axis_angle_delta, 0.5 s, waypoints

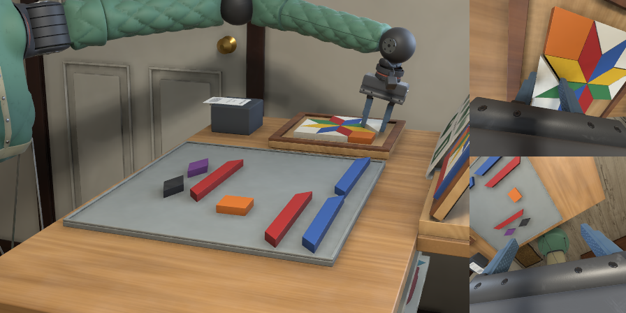R 775 -78 448, 0 0 -100, 0 -100 0, 110. L 805 708 48, -21 -8 -98, -92 -32 22, 39. Camera 1659 -901 508, -60 74 -29, 77 63 0

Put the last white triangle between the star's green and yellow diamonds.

right position: 0.0 0.0 0.0; rotation: 0.73 -0.68 -0.06 0.1
left position: -0.2 -0.1 -0.3; rotation: -0.31 -0.95 0.09 0.2; gripper: 5.4
